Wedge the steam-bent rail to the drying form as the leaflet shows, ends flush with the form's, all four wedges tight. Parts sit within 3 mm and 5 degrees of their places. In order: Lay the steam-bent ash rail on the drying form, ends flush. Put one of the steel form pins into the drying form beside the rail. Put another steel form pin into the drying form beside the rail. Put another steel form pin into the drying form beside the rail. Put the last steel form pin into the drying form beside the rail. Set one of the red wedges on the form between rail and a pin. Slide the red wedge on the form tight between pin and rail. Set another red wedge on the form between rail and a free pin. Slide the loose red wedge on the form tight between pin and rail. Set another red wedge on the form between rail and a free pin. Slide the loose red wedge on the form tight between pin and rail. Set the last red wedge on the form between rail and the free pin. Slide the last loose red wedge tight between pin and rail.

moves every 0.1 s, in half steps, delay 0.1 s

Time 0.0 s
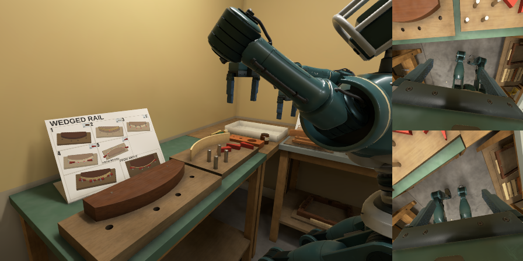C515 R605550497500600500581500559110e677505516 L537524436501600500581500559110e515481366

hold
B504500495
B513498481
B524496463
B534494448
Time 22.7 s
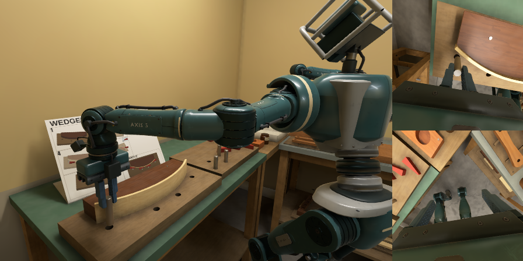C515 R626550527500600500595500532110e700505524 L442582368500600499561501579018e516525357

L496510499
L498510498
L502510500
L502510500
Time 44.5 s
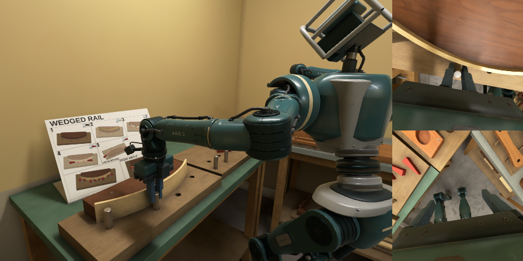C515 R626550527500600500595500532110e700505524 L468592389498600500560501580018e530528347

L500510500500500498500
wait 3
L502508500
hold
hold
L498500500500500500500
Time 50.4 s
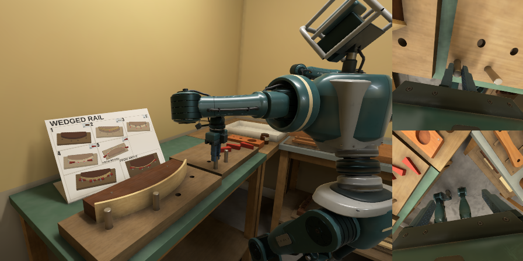C515 R626550527500600500595500532110e700505524 L520593466499600500560500580019e490524399

hold
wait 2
L500478500
L500452500
L500426498
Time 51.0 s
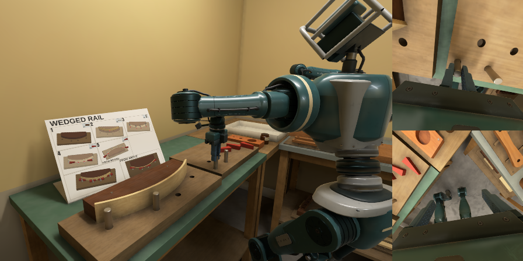C515 R626550527500600500595500532110e700505524 L520591466499600500560501580018e490523399

L495410491
L480408463
L463420431
Re500498500 L449452407e548520389
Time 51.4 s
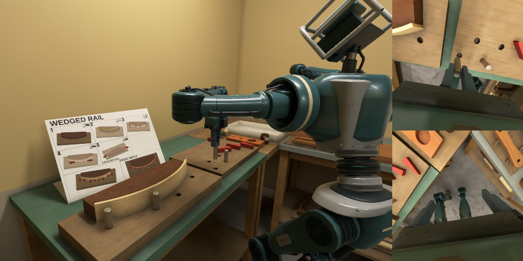C515 R626550527500600500595500532110e700505524 L518573463499600500560500580018e492522393

L441482394498502500500e564532381
L440498388498502498500e580524378
L440500386e590498389
L438500386e596472400
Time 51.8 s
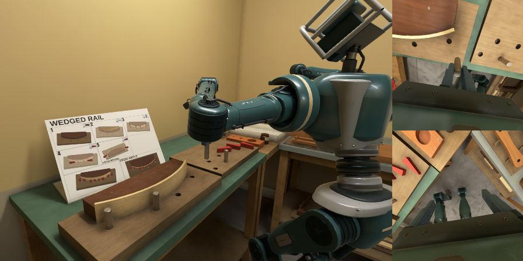C515 R626550527500600500595500532110e700505524 L506567441500600500561500579018e505527368

L436502389e591466421
L438516398e576478444
R500502500 L442534414
L453552445
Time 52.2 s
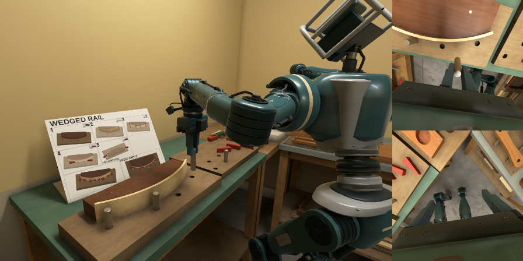C515 R626550527500600500595500532110e700505524 L493568417500600499561500579018e524522350

L465562471
L480550489
L490534498e498506502
L496516501e496508503
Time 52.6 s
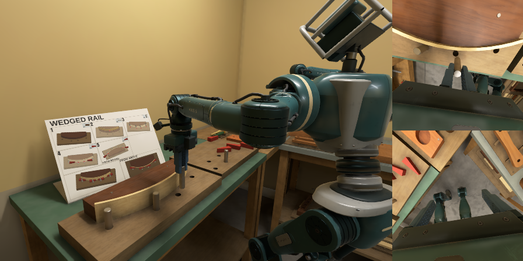C515 R626550527500600500595500532110e700505524 L486579409500600499561501579018e528522348

hold
hold
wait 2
L498500500
L494504499
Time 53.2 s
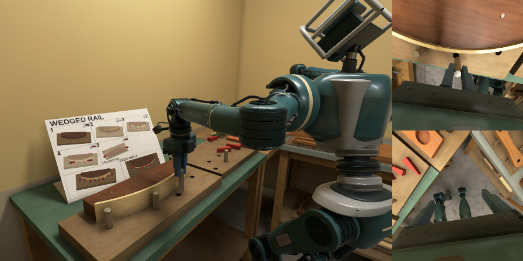C515 R626550527500600500595500532110e700505524 L485582409500600499561501579018e528523348

L491506497
L493506497
L496506499
L496508499
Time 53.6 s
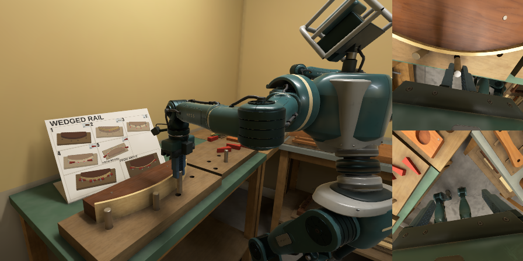C515 R626550527500600500595500532110e700505524 L484583409500600499561501579018e527523349

L496510501
L498510500
L500510500
L502508500
